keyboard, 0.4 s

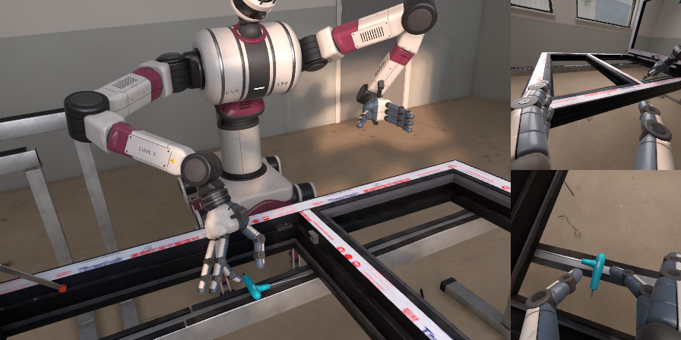R -56 512 643, 36 85 -39, -75 2 -66, 40, tips 0 -30 145, 23 99 132, 0 28 147, -23 103 129. L 371 374 1127, -7 13 -99, -100 -2 7, 126, tips 0 76 145, 23 -74 147, 0 -74 147, -23 -74 147. Camera 1185, -3 41 91, 100 8 0

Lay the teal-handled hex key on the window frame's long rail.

R> a2 f2 s1 e2 j1 x1
